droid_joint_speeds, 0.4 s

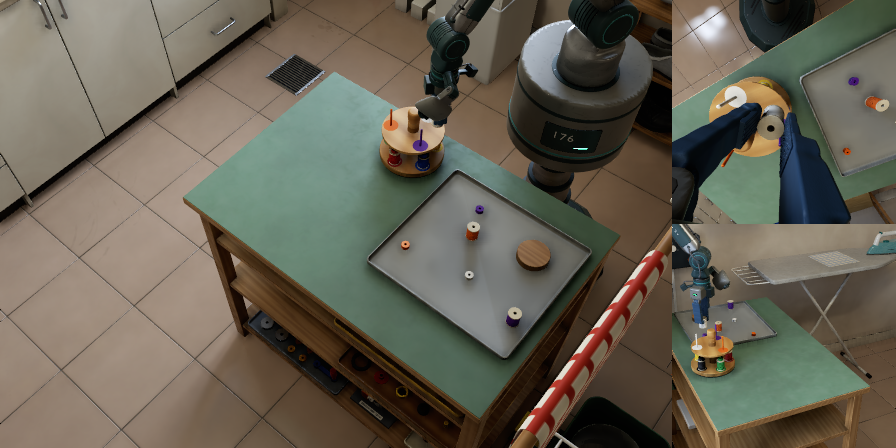R joints 52 21 124 1 35 17, 300 -338 1007, 1 1 -100, 94 34 1, 29. Torso joints 247. Base. Camera 1568 -211 2331, -55 -18 -81, -26 96 -4

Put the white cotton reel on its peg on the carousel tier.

[0.35, -0.16, 0.00, 0.00, 0.15, -0.40, 0.78, 0.000, 0.000, 0.000, 0.000]
